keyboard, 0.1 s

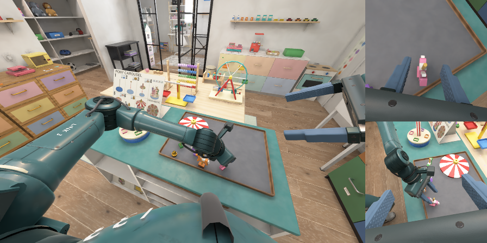R 239 161 211, -65 58 49, 46 -20 86, 110. L 182 430 289, 57 76 30, 45 1 -89, 49. Base. Camera 559, 0 66 75, 100 0 0

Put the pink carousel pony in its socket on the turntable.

L> d3 f5 w1 x23
